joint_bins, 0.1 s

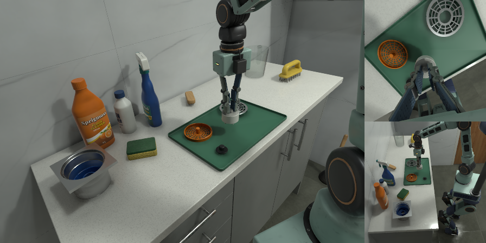R joints 27 12 29 108 -7 61 5, 452 -10 110, 0 -1 -100, 0 -100 1, 14. Torso joints 320. Base. Camera -78 347 474, 79 -28 -55, -38 -92 -9

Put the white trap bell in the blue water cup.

119 128 131 127 127 130 140 0 128 128 128 128
